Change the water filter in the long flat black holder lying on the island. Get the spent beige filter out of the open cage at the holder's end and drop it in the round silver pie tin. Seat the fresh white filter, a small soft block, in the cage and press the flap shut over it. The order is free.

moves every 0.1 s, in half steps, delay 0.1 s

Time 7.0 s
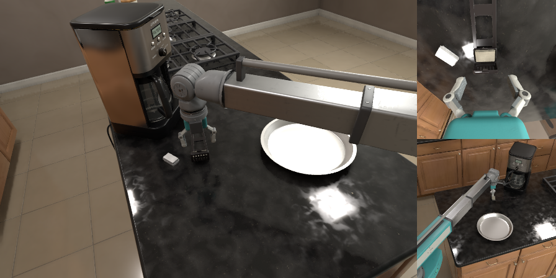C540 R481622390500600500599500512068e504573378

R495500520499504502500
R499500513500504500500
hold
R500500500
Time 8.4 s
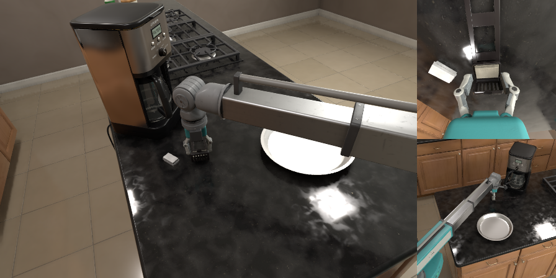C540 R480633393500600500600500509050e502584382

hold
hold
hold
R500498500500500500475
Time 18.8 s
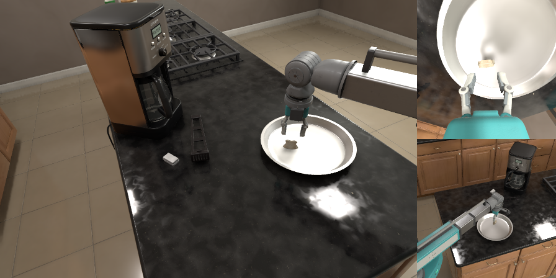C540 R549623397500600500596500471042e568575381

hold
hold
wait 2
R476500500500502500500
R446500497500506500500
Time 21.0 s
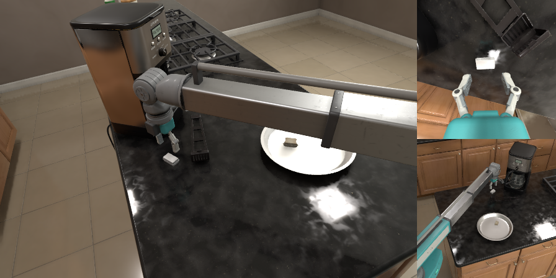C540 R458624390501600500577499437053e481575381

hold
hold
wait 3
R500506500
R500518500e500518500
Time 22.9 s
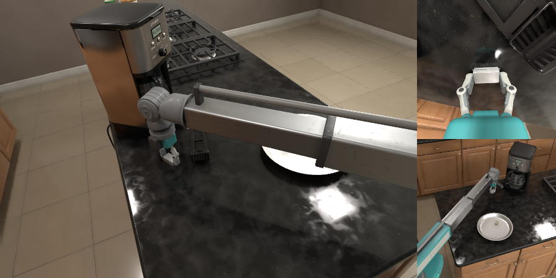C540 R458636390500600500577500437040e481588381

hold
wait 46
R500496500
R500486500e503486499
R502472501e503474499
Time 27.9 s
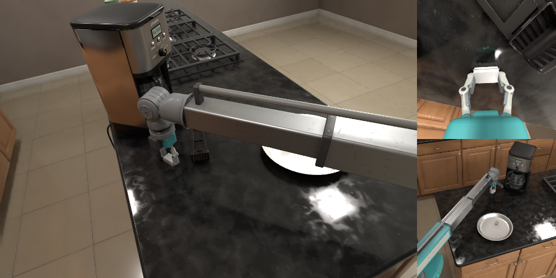C540 R458636390500600500577500437038e481587380

R502466501e503466499
R500472500e501472498
hold
R500498500
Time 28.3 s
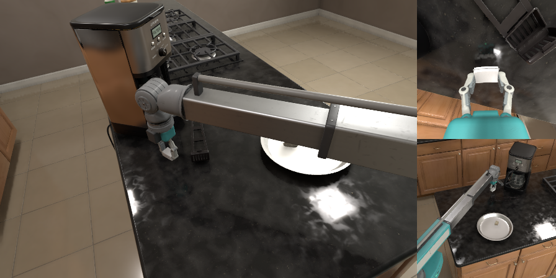C540 R458630390500600500577500437038e481581381

hold
hold
hold
R506498505500490500500
R512498512500480500500
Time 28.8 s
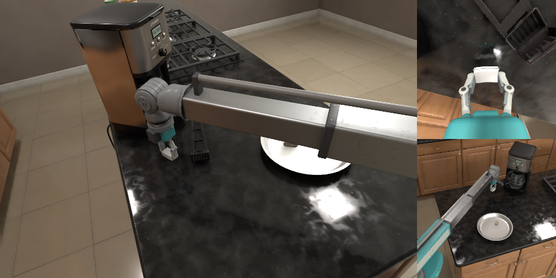C540 R458630391500600500578500437038e481581381

R520498518500470500500
R527500522500462500500
R535500521500456500500
R538500518500452500500
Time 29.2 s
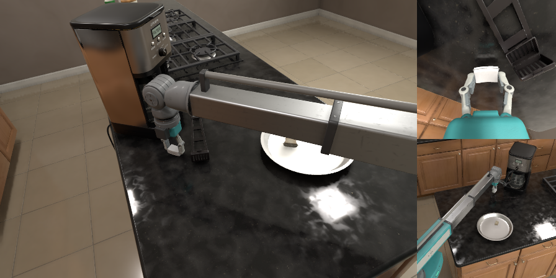C540 R464630395500600500593500462038e486581384

R541500510500450500500
R543500502500450500500
R543500493500452500500
R540500490500456500500
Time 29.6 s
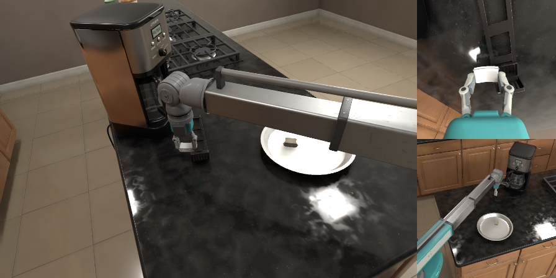C540 R472630396500600500600500494038e493581385

R536500488500472500500
R530500488
R521500488
R512500493
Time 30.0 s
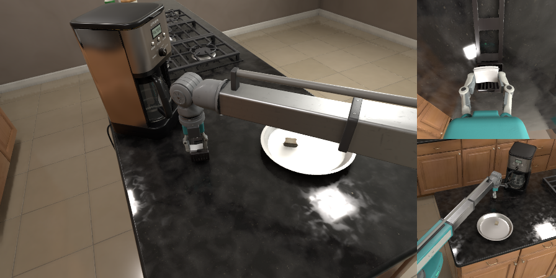C540 R479630394500600500599500511038e501581383

R506500496
hold
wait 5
R500504500
R500516500e500516500
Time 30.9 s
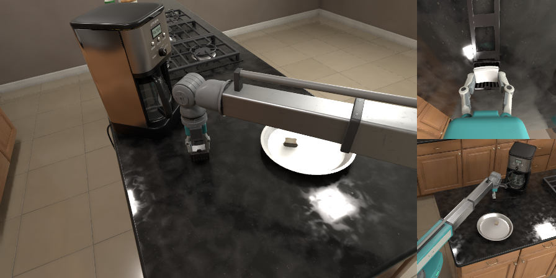C540 R480630393500600500599500511038e503581382

R500526500e500526500
R500528500e500528500
hold
hold
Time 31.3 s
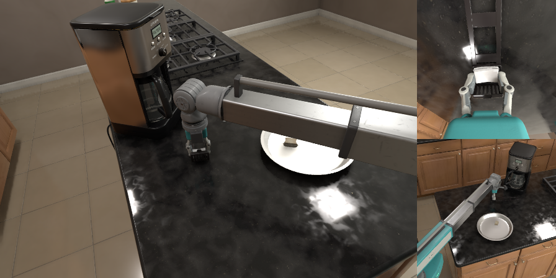C540 R480635393500600500599500511038e503586382

hold
R500500500500500500514
hold
hold
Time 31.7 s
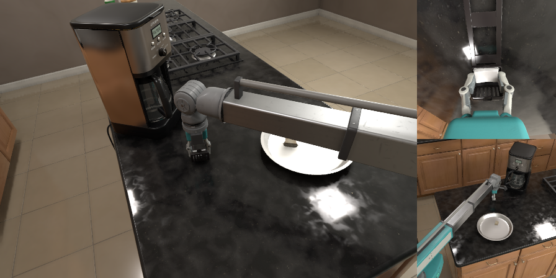C540 R480635393500600500599500511038e503586382

hold
hold
hold
hold
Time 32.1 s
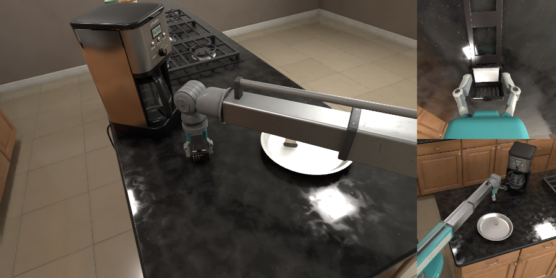C540 R480635393500600500599500511052e503586382

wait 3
R500496500
R500482500e500484500
R500468500e500468500
R502460501e500462500
R500466500e500466500
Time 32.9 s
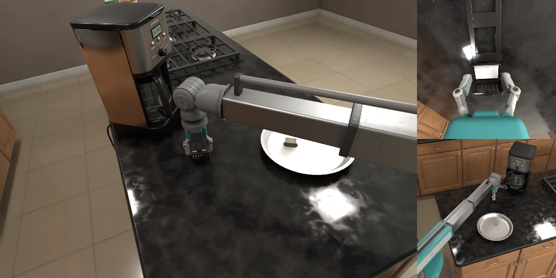C540 R480632393500600500599500511052e503583382

R500482500e500482500
hold
hold
R501498503514500502460
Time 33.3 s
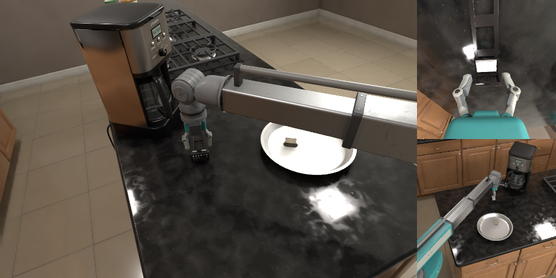C540 R480627393500600500599500511052e503578382

R500496504530500503460
R499492502536500503460
R499488497536500503460
R502484492534500503461
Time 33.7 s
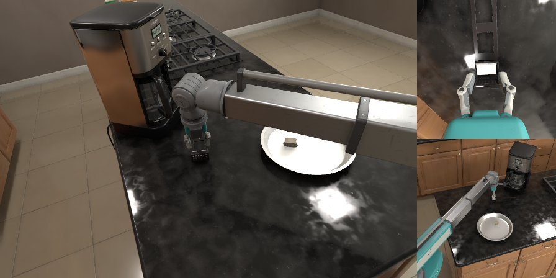C540 R480627394498599517599500510038e504578375

R500482485530500503500
R501488474519500502500
R503496466
R503500470
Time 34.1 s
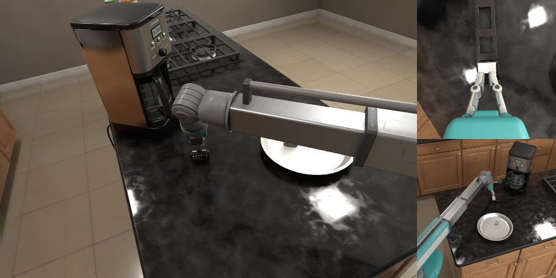C540 R480624390496593537599500510003e506578363

R502500481
hold
hold
hold
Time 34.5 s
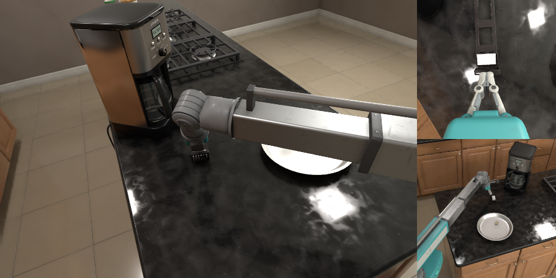C540 R481624386496593538599500510000e506578358

R500500500
hold
R500504500
R500506500
R500508500
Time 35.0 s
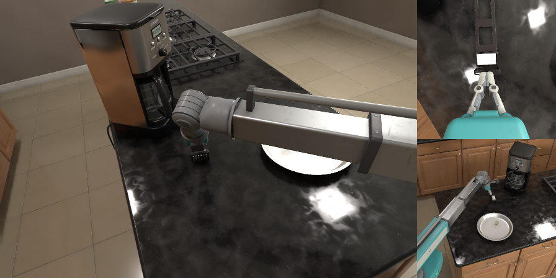C540 R481625386496593537599500510000e506579359

R500508500
R500508500
R500506500
R500504500
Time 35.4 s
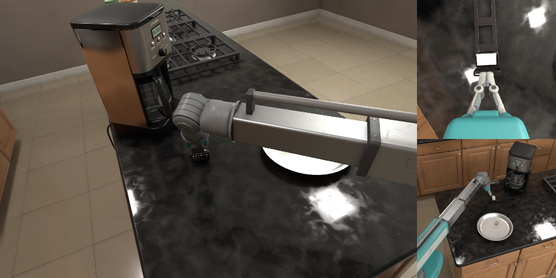C540 R481626386496593537599500510000e506581359

R499500502
hold
hold
hold
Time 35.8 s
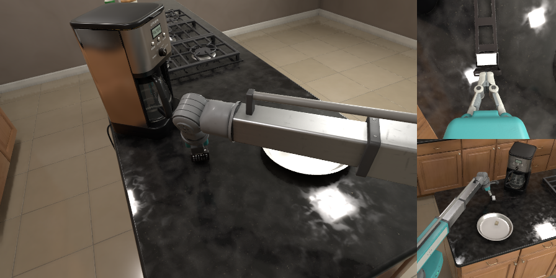C540 R481626386496593537599500510000e506581359

hold
R501500507
R500500513498500499500
R499500517
R499500517
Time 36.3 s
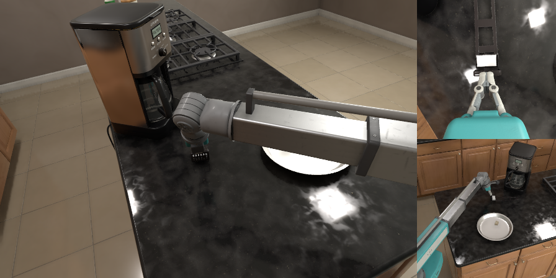C540 R481626387496593537599500510000e506581360

R499500517498500499500
R500504520496500500500
R497506521489500499500
R498508519483500499500
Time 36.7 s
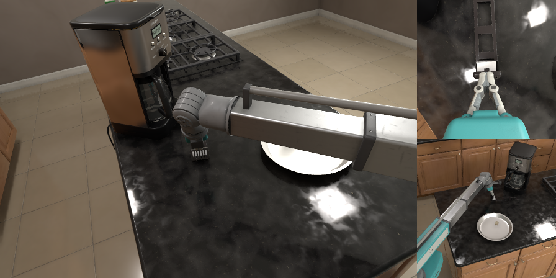C540 R480626391496594535599500510000e505581364

R498512519475500497500
R500514518466500497500
R499512513461500497500
R500506509462500496500
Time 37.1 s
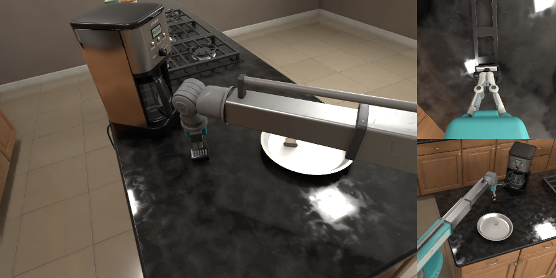C540 R480629395498599514599500510000e503581379

R500502504478500496500
R501500503492500498500
R501498498
hold
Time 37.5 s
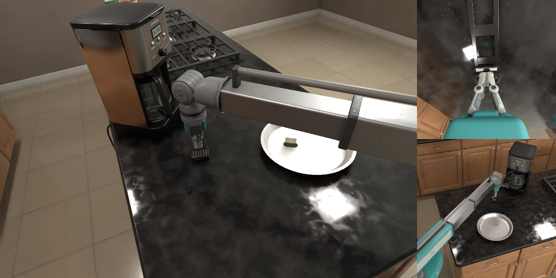C540 R480630396500600500599500511000e502581385

hold
R500500500
R500502500
R500506500
R500508500
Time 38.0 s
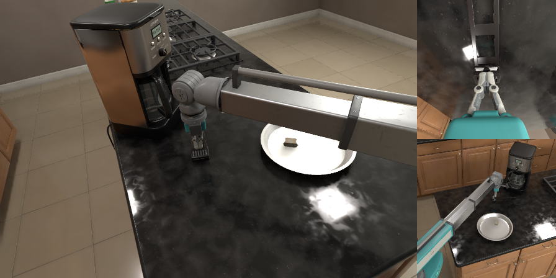C540 R480630396500600500599500511000e502581385

R500508500
R500506500
R500506500
R500506500
